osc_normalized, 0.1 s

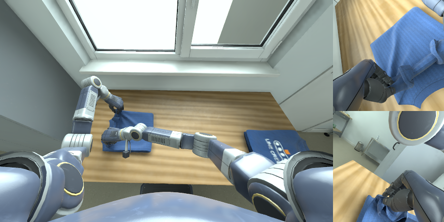R 307 331 895, -1 47 -88, 5 88 47, 0, tips 13 39 125, 21 51 126, 1 51 125, -13 47 122, -28 49 109. L 517 335 895, 0 30 -95, 0 95 30, 1, tips 16 -36 125, 21 -53 126, 1 -51 125, -12 -47 122, -28 -49 109. Base. Head 0 56. Camera 105 2 1518, 56 0 -83, 0 -100 0

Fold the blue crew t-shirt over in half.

[0.000, 0.028, -0.043, 0.018, 0.003, -0.003, 0.99, 0.000, 0.000, 0.000, 0.000, 0.000, 0.000, 0.000, 0.000, 0.000, 0.000, 0.000, 0.000, 0.000, 0.000, 0.000, -0.001, 0.026, -0.043, 0.007, 0.002, -0.015, 1.00, 0.000, 0.000, 0.000, 0.000, 0.000, 0.000, 0.000, 0.000, 0.000, 0.000, 0.000, 0.000, 0.000, 0.000, 0.000, 0.000, 0.000, 0.000, 0.000, 0.000]
